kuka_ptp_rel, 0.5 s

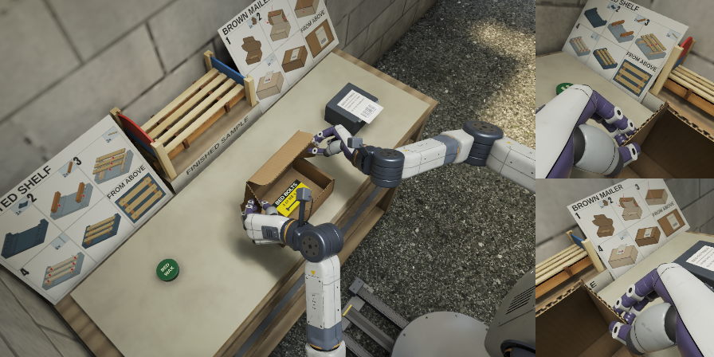R joints 68 18 -64 98 7 -90 131, 691 -21 177, 68 45 -57, 58 -81 6, 0, tips 17 36 124, 24 53 126, 6 49 123, -10 42 57, -22 42 51. L joints 47 29 -30 108 9 -83 105, 689 200 177, 68 -44 -59, -57 -82 -5, 0, tips 17 -36 124, 24 -53 126, 6 -50 125, -10 -42 57, -22 -41 51. Torso joints 599. Camera 322 485 1077, 38 -34 -86, -74 -67 -6

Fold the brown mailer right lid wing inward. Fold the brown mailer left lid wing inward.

R: PTP_REL {A1 -4.74, A2 1.55, A3 -6.36, A4 3.94, A5 -14.68, A6 2.77, A7 8.74}
R: GRIP(0.2)
R: SET_thumb({thumb_x -1.5, thumb_y 0.3, thumb_z -0.3})
R: SET_middle({middle_x 0.0, middle_y 1.5, middle_z 0.3})
L: PTP_REL {A1 -8.24, A2 1.23, A3 -1.49, A4 4.96, A5 -10.70, A6 7.71, A7 6.43}
L: GRIP(0.0)
L: SET_thumb({thumb_x -2.3, thumb_y 0.7, thumb_z 0.2})
L: SET_middle({middle_x 0.2, middle_y -1.2, middle_z 1.0})
L: SET_ring({ring_x 0.4, ring_y -1.0, ring_z -0.6})
L: SET_little({little_x -0.4, little_y -1.0, little_z -0.9})
